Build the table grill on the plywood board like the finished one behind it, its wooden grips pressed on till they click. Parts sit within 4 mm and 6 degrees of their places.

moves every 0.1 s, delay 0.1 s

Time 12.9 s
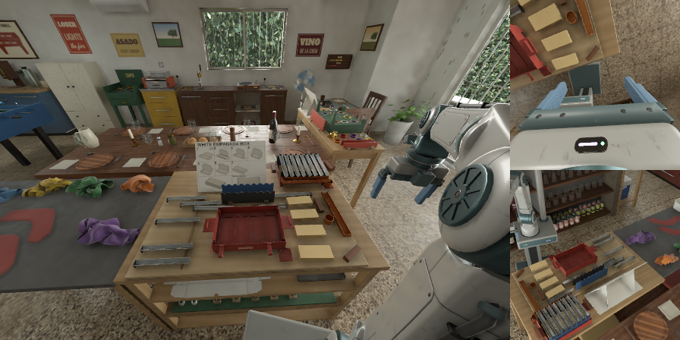C535 R604590341501600500598499480110e552523271

hold
B495500500
B482500500
B466500500
B452500500
B447500500
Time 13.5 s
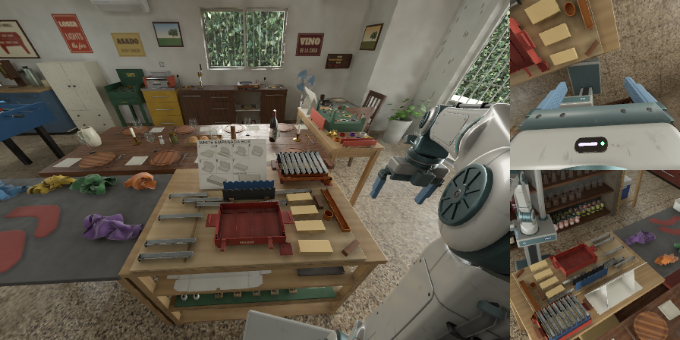C535 R604591341501600500598499480110e552524273

B450500500
B462500500
B478500499
B493500501
B501500506
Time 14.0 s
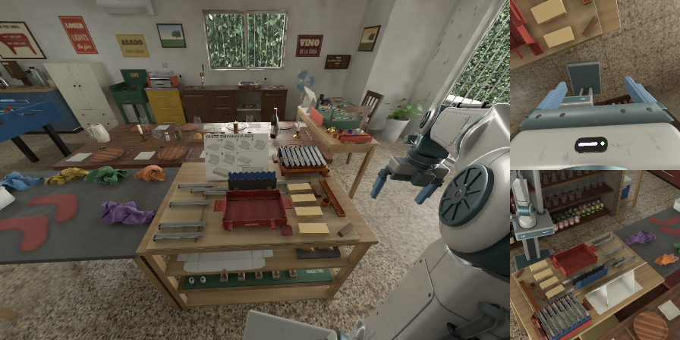C535 R604590341501600500598499479110e552523271

B502500514
B501500523
B500500530
B500500537
R499500501 B500500543
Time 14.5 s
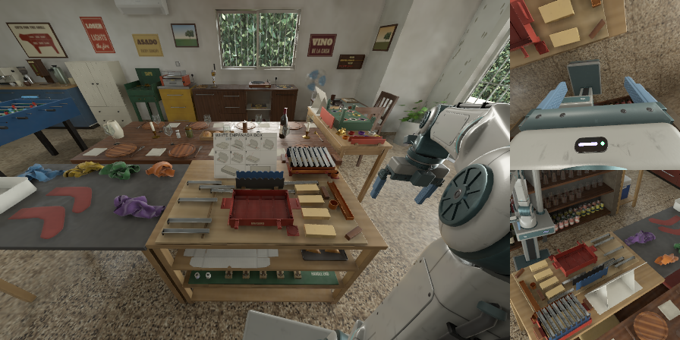C535 R604591341501600500598499480110e552523270

B500500549
B500500555
B500500561
B500500566
B501500571
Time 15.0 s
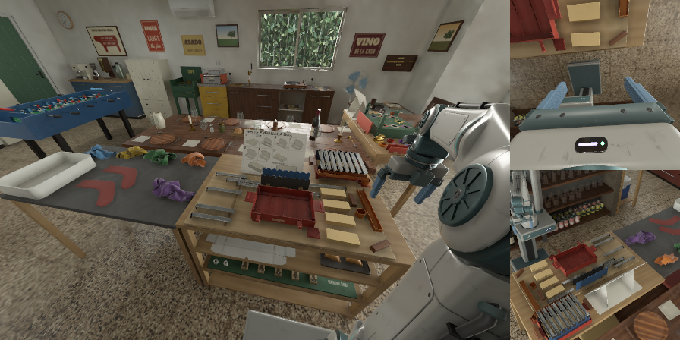C535 R604590341501600500598499480110e552524270

B501500576
B501500580
R499500500 B500500583
B501500585
B501500587
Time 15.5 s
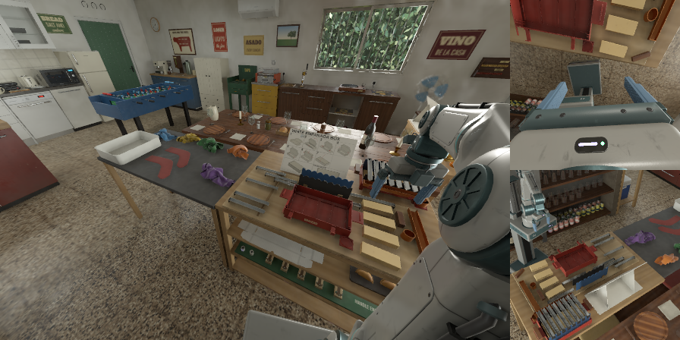C535 R604591341501600500598499480110e553523270

B501500589
B500500590
B501500590
B501500589
B501500588
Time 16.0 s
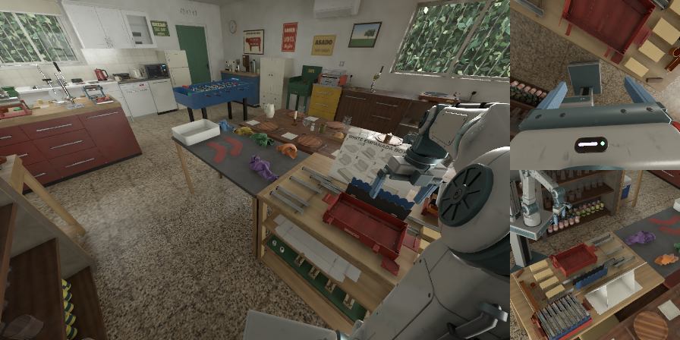C535 R604590341501600500598499480110e553523270

B500500586
B500500584
B501500580
B501500577
B501500572
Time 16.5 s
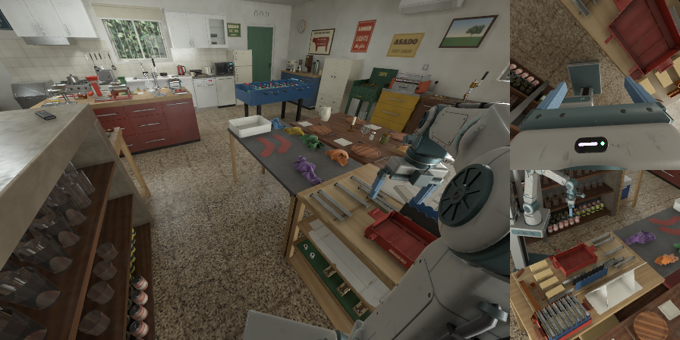C535 R604590341501600500598499480110e553523270

B500500568
B501500562
R501500500 B501500556
B501500550
B500500543
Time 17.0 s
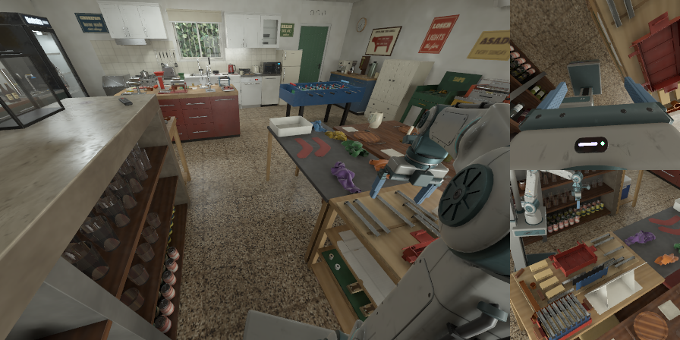C535 R604591341501600500598499480110e552523270

B500500537
B500500530
R501500500 B500500523
B500500515
R501500499 B500500507
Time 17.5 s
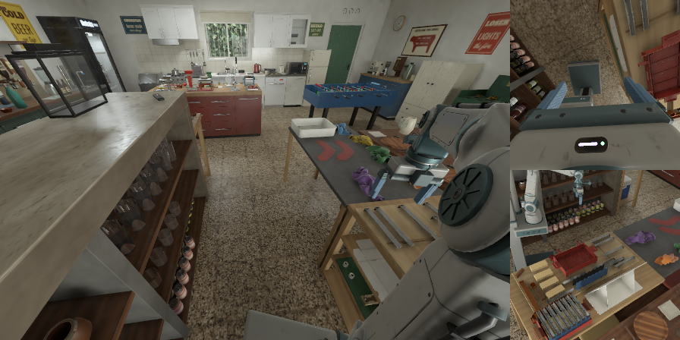C535 R604590341501600500598499480110e552523271

B501500500
B502500491
B504500482
B507500472
R501500500 B509500464
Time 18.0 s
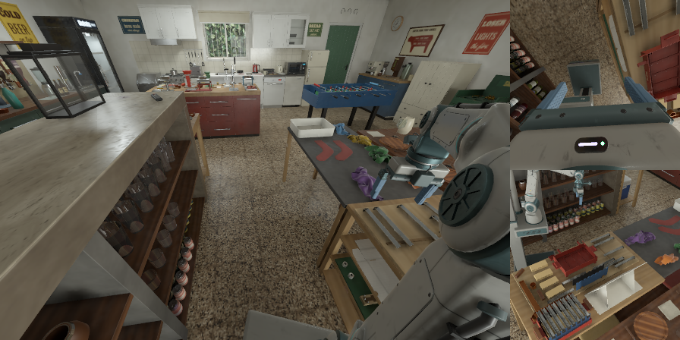C535 R604590341501600500598499479110e552523270

B511500457
B512500450
B514499443
R501500500 B516499436
B518499430
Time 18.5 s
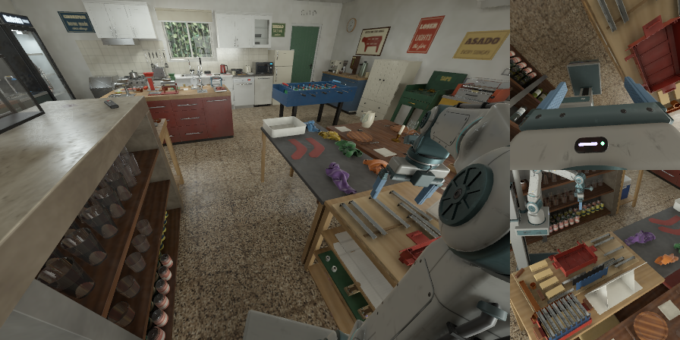C535 R604590341501600500598499480110e551523270

B519499426
B520499421
B521498417
B522498414
B522498413
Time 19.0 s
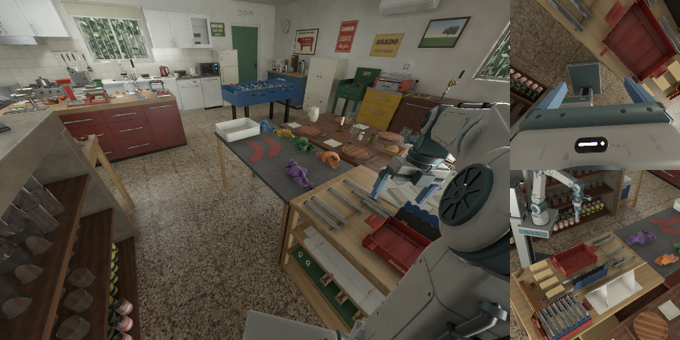C535 R605590341501600500598499479110e551523270

B522498414
R500500499 B522498413
B522498414
B521498416
B521498419
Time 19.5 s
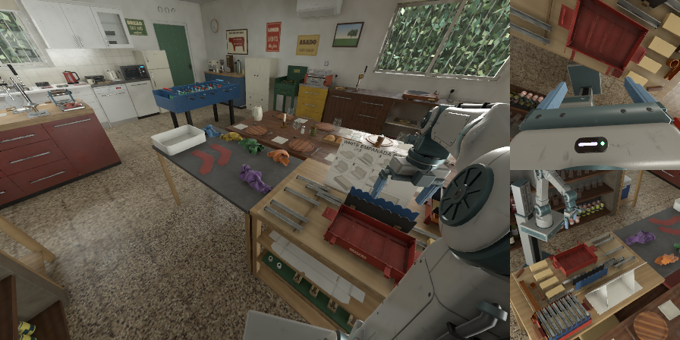C535 R605591340501600500598499480110e551524270

B520498422
B519498427
B517498433
B516499439
B514499446
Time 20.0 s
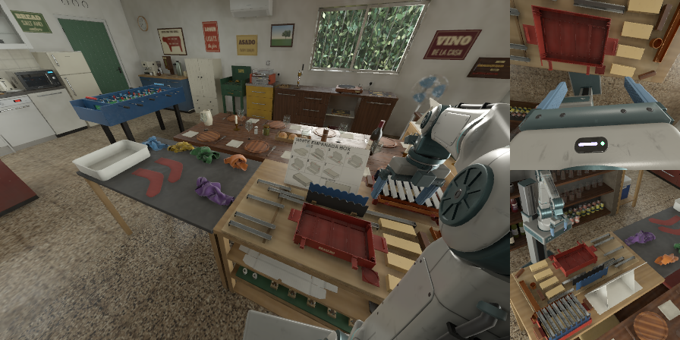C535 R605591340501600500598499480110e551524270

B512499452
B510499459
R499499500 B508499466
B506499475
B504499484
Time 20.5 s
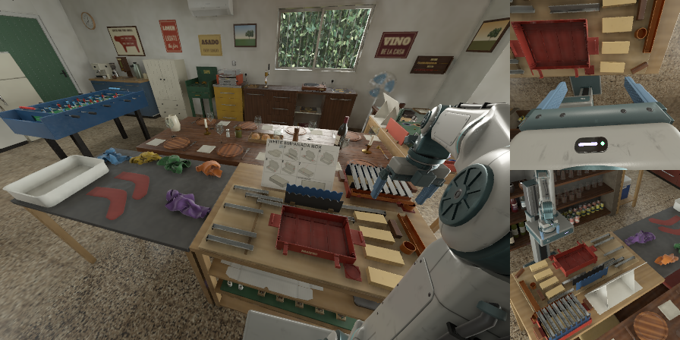C535 R604590341501600500598499480110e552523270

R499500500 B502499492
hold
hold
hold
hold
R504501501500502500500 B500500500
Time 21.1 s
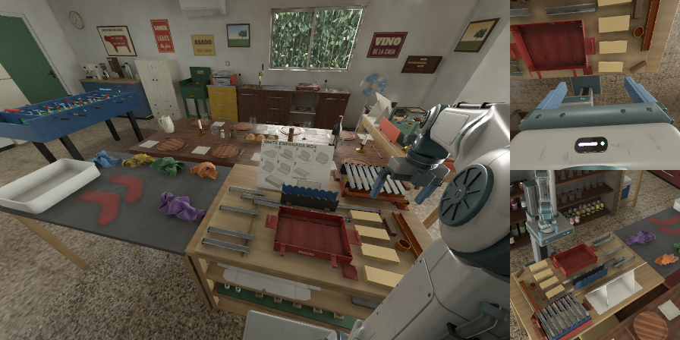C535 R604590341501600500598499480110e552523271

R509505501500506500500
R514520501500515500500
R516535501500523500460
R516543502500529500500
R516543502500532500500
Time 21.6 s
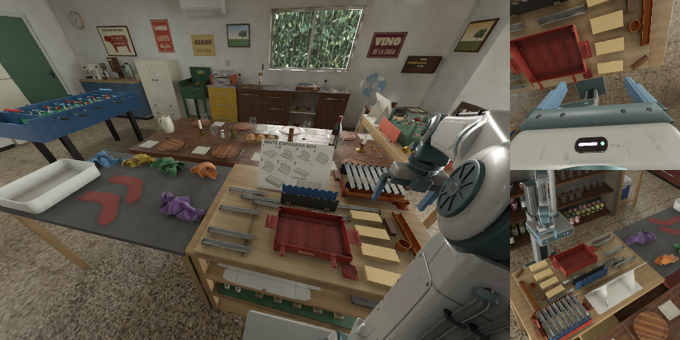C535 R609598341501600500592499461099e555524274

R515543501500533500500
R515543501500532500500
R515542502500532500500
R515542502500533500500
R515542502500533500500
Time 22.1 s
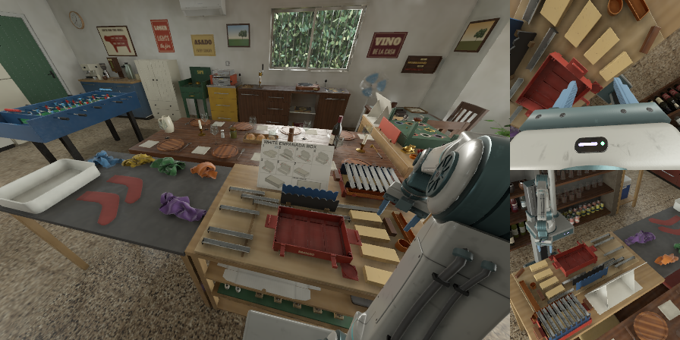C535 R617621342500600499556500417070e562528283

R515543501500532500500
R515543501500532500500
R516542501500532499500
R515540501500528499500
R512537502501523500500
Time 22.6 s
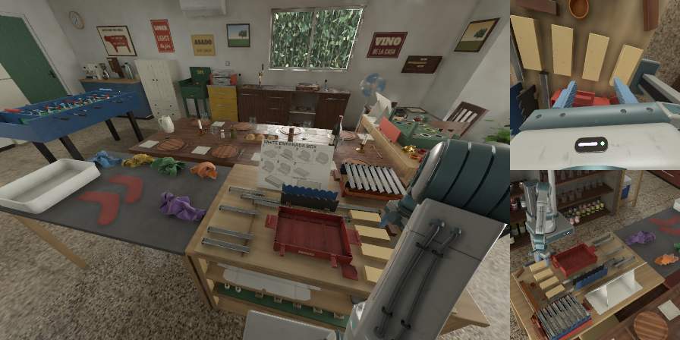C535 R625643343500600499500499400070e570535296

R509531501501515500500
R506524500500508500500
R502513500
hold
hold
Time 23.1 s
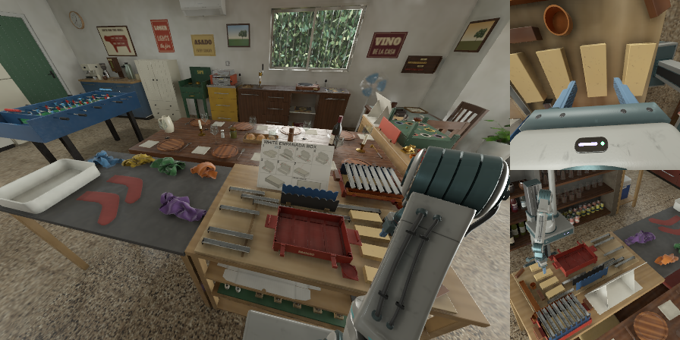C535 R629658343499600500476499403070e575542304

hold
R500512499
R499523498501500499500
R499529498
R499526499
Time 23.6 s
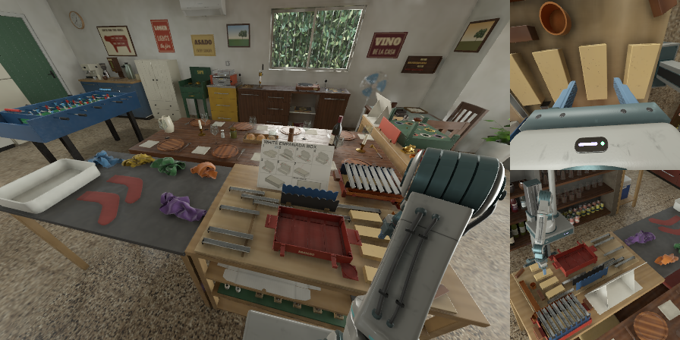C535 R629662343500600500476500403070e577543305

R500520500
R500514500
R500507500
hold
hold
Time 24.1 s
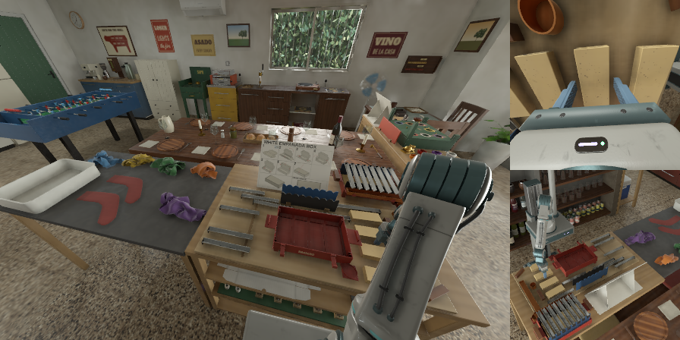C535 R629671343500600501476501403070e580548309

R500499500500500500471
hold
hold
hold
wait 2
R500489500
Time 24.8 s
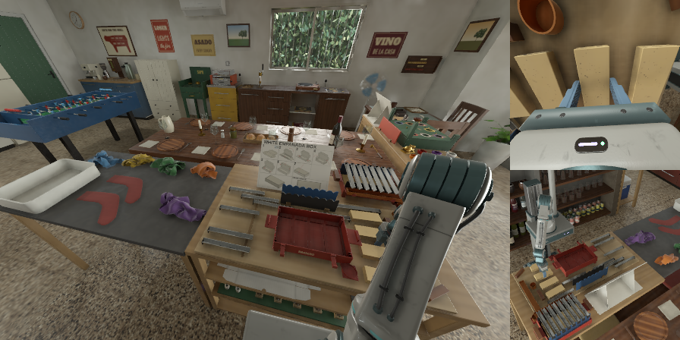C535 R629671343500600501476501403055e580548309

R500476500
R500459500500499500500
R499448500500496500500
R494443502500487500500
R487446504500478500500
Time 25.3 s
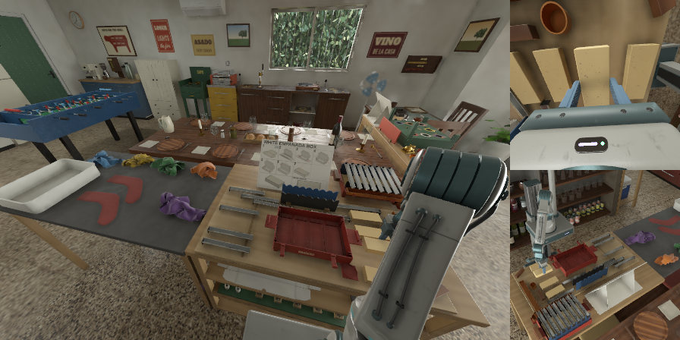C535 R629657343500600500478501402055e575541303

R474459508500470500500
R461475512500466500500
R453492514500465500500
R450504514500465500500
R450511514500465500500
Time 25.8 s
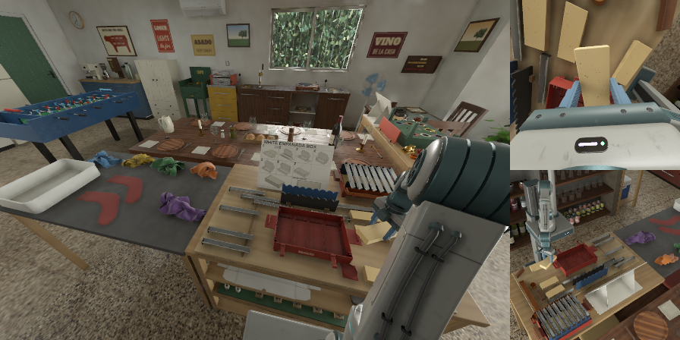C535 R614640347501600501530500405055e565532293

R450513514500465500500
R450513515500465500500
R450512515500465500500
R450513514500466501500
R452515513500467501500
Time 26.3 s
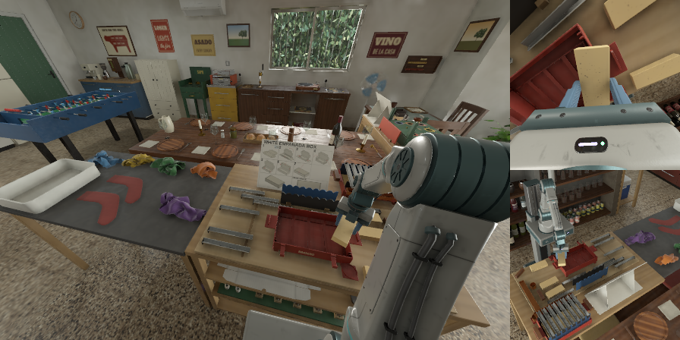C535 R588646355501600501581500441055e559531294

R459519511500475500500
R469522509500484500500
R482521505500492500500
R495518502
R500511500
